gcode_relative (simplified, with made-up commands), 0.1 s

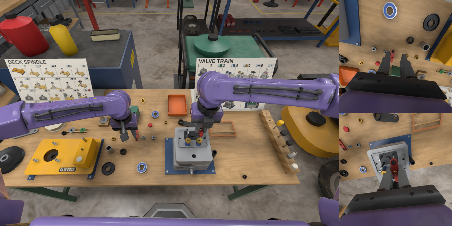R 413 -112 232, 0 0 -100, 2 -100 0, 18. L 440 179 132, 0 0 -100, -7 100 0, 28. Base. Camera 124 1 715, 60 1 -80, 1 -100 0

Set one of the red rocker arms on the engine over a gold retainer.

T1 G91 G1 X0.0 Y0.4 Z-2.7 A0.0 B0.0 C0.3 S0.0
